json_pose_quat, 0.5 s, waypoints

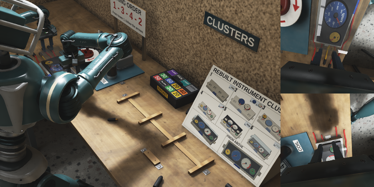R 405 6 98, 0 0 -100, -86 51 0, 31. L 569 286 100, 0 1 -100, -86 51 1, 31. Base. Camera -702 -863 1049, 72 34 -61, 43 -91 0
{"right": {"position": [0.405, 0.006, 0.098], "rotation": [0.000, -0.494, 0.869, -0.001], "gripper": 0.031}, "left": {"position": [0.569, 0.286, 0.100], "rotation": [0.003, -0.496, 0.868, 0.006], "gripper": 0.031}, "base": [0.000, 0.000, 0.000]}

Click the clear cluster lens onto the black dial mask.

{"right": {"position": [0.406, 0.014, 0.079], "rotation": [0.000, -0.495, 0.869, -0.001], "gripper": 0.017}, "left": {"position": [0.569, 0.294, 0.083], "rotation": [0.002, -0.497, 0.868, 0.006], "gripper": 0.017}}
